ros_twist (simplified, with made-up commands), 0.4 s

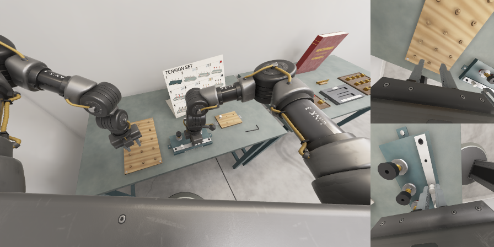R 433 -28 59, 0 0 -100, -94 -34 0, 15. L 371 254 118, 0 0 -100, 56 -83 0, 40. Base. Camera 123 3 655, 59 2 -81, 3 -100 0

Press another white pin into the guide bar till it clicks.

right_twist: {linear: {x: 0.001, y: -0.001, z: -0.019}, angular: {x: 0.12, y: 0.07, z: 0.00}}
right_gripper: {position: 0.000}
left_twist: {linear: {x: 0.000, y: 0.000, z: 0.000}, angular: {x: 0.00, y: 0.00, z: 0.00}}
left_gripper: {position: 0.040}
cmd_vel: {linear: {x: 0.000, y: 0.000}, angular: {z: 0.000}}
